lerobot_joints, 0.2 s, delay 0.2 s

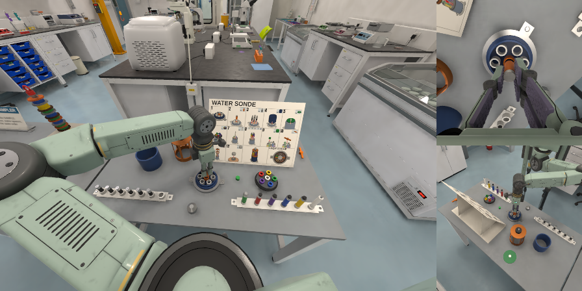R joints -58 107 87 129 75 82 7, 589 -54 86, 0 1 -100, -98 -20 0, 16. Torso joints 608. Base. Camera 235 -20 580, 68 -17 -71, -24 -97 0
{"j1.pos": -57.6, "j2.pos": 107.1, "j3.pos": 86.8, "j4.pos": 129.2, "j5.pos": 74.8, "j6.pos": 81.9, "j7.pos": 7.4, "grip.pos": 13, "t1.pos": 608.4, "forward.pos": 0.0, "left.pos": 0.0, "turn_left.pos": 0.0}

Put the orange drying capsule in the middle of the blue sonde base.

{"j1.pos": -57.2, "j2.pos": 106.2, "j3.pos": 89.0, "j4.pos": 129.6, "j5.pos": 76.9, "j6.pos": 80.8, "j7.pos": 6.9, "grip.pos": 0, "t1.pos": 608.4, "forward.pos": -0.1, "left.pos": 0.1, "turn_left.pos": 0.0}
